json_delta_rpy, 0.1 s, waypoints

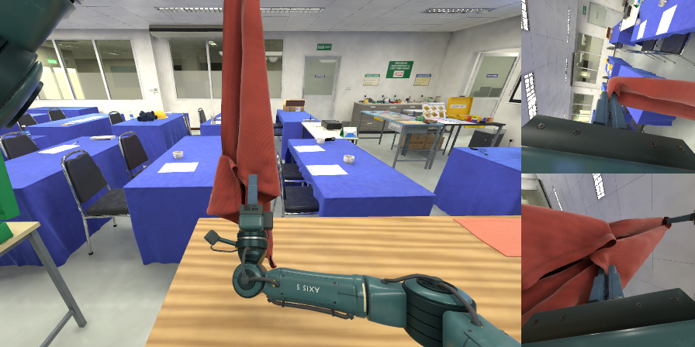R 569 18 1235, 75 0 66, -66 1 75, 4. L 599 47 1641, 98 0 -18, -18 0 -98, 4. Base. Head 0 24. Camera 122 0 1455, 91 0 -41, 0 -100 0

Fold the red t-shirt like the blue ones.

{"right": {"position": {"x": -0.5, "y": 0.1, "z": -0.3}, "rotation": {"roll": 0.2, "pitch": -0.4, "yaw": 0.6}, "grip": 0.00}, "left": {"position": {"x": 0.6, "y": -0.7, "z": 0.2}, "rotation": {"roll": -0.1, "pitch": 0.0, "yaw": 0.2}, "grip": 0.00}, "base": {"forward": 0.1, "left": 0.2, "turn_left": 0.0}, "head": {"pan": 0.0, "tilt": 0.2}}
